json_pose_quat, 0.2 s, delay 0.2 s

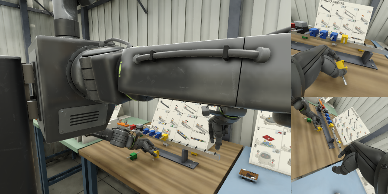R 413 -249 213, 0 0 -100, 64 77 0, 19, tips 13 17 105, 12 62 105, 5 36 62, -8 34 55, -18 33 50. L 424 55 52, 51 -58 -64, -76 -65 -2, 14, tips 13 -19 104, 13 -55 105, 6 -37 55, -8 -33 50, -17 -33 45. Base. Camera -76 -520 454, 60 78 -17, 79 -61 -1
{"right": {"position": [0.413, -0.249, 0.213], "rotation": [0.001, -0.343, -0.939, 0.001], "gripper": 0.019, "thumb": [0.013, 0.017, 0.105], "index": [0.012, 0.062, 0.105], "middle": [0.005, 0.036, 0.062], "ring": [-0.008, 0.034, 0.055], "little": [-0.018, 0.033, 0.050]}, "left": {"position": [0.424, 0.055, 0.052], "rotation": [0.171, 0.820, -0.383, 0.390], "gripper": 0.014, "thumb": [0.013, -0.019, 0.104], "index": [0.013, -0.055, 0.105], "middle": [0.006, -0.037, 0.055], "ring": [-0.008, -0.033, 0.050], "little": [-0.017, -0.033, 0.045]}, "base": [0.000, 0.000, 0.000]}

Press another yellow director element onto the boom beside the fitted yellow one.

{"right": {"position": [0.414, -0.249, 0.213], "rotation": [0.001, -0.343, -0.939, 0.002], "thumb": [0.012, 0.018, 0.104], "index": [0.012, 0.061, 0.105], "middle": [0.005, 0.037, 0.062], "little": [-0.018, 0.033, 0.049]}, "left": {"position": [0.413, 0.049, 0.053], "rotation": [0.154, 0.778, -0.567, 0.222], "gripper": 0.000, "thumb": [0.014, -0.038, 0.099], "index": [0.015, -0.038, 0.099], "middle": [0.006, -0.038, 0.053], "ring": [-0.009, -0.034, 0.049], "little": [-0.018, -0.034, 0.044]}}
